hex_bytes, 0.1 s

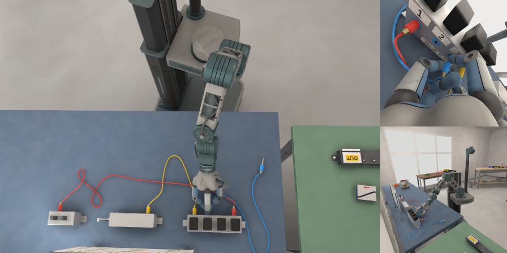R 5 1259 73, -1 61 -79, -100 0 2, 0, tips 0 -7 156, 28 0 157, 0 7 154, 24 0 99. Base. Camera 1292, -5 95 30, 100 5 0

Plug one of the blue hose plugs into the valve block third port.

800800800800800800E878007E280B7F280080B80086581A800800800800800800
